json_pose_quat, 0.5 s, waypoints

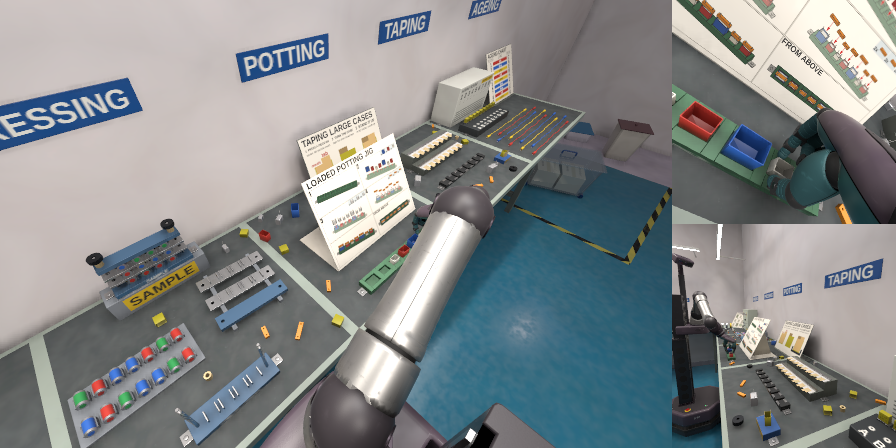R 284 -609 37, -1 -1 -100, 100 -5 -1, 11, tips 15 28 124, 16 64 126, 7 44 69, -10 41 61, -22 40 56. Base. Head -45 44. Camera -1 92 759, 51 -51 -70, -71 -70 0
{"arm": {"position": [0.284, -0.609, 0.037], "rotation": [0.003, -0.723, -0.691, 0.007], "gripper": 0.011, "thumb": [0.015, 0.028, 0.124], "index": [0.016, 0.064, 0.126], "middle": [0.007, 0.044, 0.069], "ring": [-0.010, 0.041, 0.061], "little": [-0.022, 0.040, 0.056]}, "base": [0.000, 0.000, 0.000], "head": [-0.789, 0.768]}

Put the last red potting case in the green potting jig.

{"arm": {"position": [0.287, -0.597, 0.073], "gripper": 0.016, "thumb": [0.015, 0.025, 0.124], "index": [0.015, 0.069, 0.126], "middle": [0.006, 0.043, 0.074], "ring": [-0.010, 0.040, 0.066], "little": [-0.022, 0.040, 0.059]}, "head": [-0.786, 0.769]}
